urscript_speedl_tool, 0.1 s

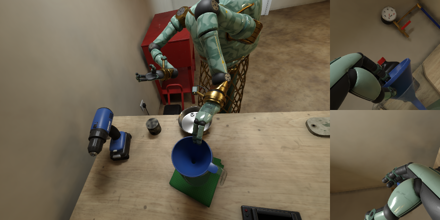R -179 373 566, -10 -83 -55, -93 28 -26, 60, tips 13 3 105, 18 75 105, 4 76 106. L 4 416 224, -32 80 -51, 34 60 73, 6, tips 12 -27 105, 17 -46 105, 3 -46 104. Camera 603, -17 75 64, 97 22 0

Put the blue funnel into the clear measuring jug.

speedl(in_tool([0.000, 0.000, 0.000, 0.00, 0.00, 0.00]), a=5) # right
rq_move(65) # right
set_thumb([0.000, 0.000, 0.000]) # right
set_index([0.000, 0.000, 0.000]) # right
set_middle([0.000, 0.000, 0.000]) # right
speedl(in_tool([0.003, 0.032, -0.012, 0.00, 0.00, 0.00]), a=5) # left
rq_move(205) # left
set_thumb([0.000, 0.000, 0.000]) # left
set_index([0.000, 0.000, 0.000]) # left
set_middle([0.000, 0.000, 0.000]) # left
